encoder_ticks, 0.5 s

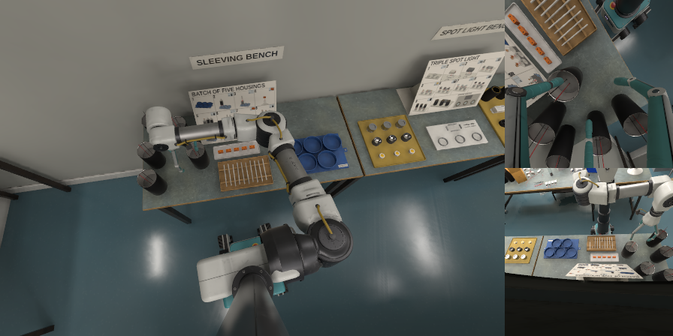R joints 81 0 -87 88 80 -93 -22, 520 180 205, 0 0 -100, -33 94 0, 115, tips 0 -64 199, 55 32 200, -55 32 200. Torso joints 438. Base. Camera 37 -16 1157, 35 -9 -93, -24 -97 0
2969,2047,1059,3046,2962,993,1797,115,0,-64,199,55,32,200,-55,32,200,438,0,0,2048

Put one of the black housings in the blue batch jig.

2986,2090,1067,3003,2977,998,1667,116,0,-65,199,56,32,200,-56,32,200,438,0,0,2048
